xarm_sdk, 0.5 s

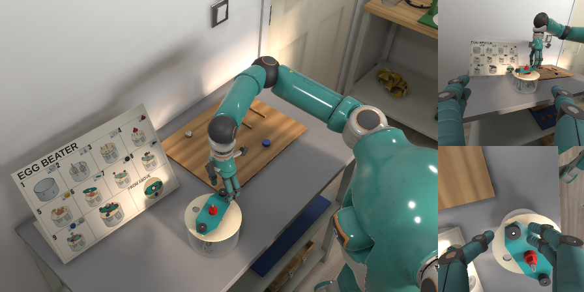R 455 -204 144, 0 0 -100, -50 87 0, 53, tips 0 -36 146, 12 35 146, -12 33 147. L 454 196 197, 36 -93 -7, -93 -37 0, 126, tips 0 75 145, 12 -74 147, -12 -74 147. Base. Camera 574 609 1170, -9 -69 -72, -99 14 0
right.set_servo_cartesian([454.9, -204.1, 143.9, 179.9, 0.1, -150.3])
right.set_gripper_position(356)
right.move_thumb(0.0, -35.9, 145.6)
right.move_index(11.5, 35.0, 146.4)
right.move_middle(-11.5, 32.9, 146.7)
left.set_servo_cartesian([453.6, 196.0, 197.1, -178.8, -86.0, -69.7])
left.set_gripper_position(850)
left.move_thumb(0.0, 75.1, 145.4)
left.move_index(11.5, -74.1, 146.5)
left.move_middle(-11.5, -74.1, 146.5)
base.move(0.0, 0.0, 0.0)

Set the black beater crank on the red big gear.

right.set_servo_cartesian([448.0, -277.9, 169.4, 179.9, 0.2, -130.6])
right.set_gripper_position(362)
right.move_thumb(0.0, -35.7, 145.7)
right.move_index(11.5, 35.1, 146.4)
right.move_middle(-11.5, 34.4, 146.7)
left.set_servo_cartesian([453.5, 196.1, 197.2, -178.4, -86.0, -70.2])
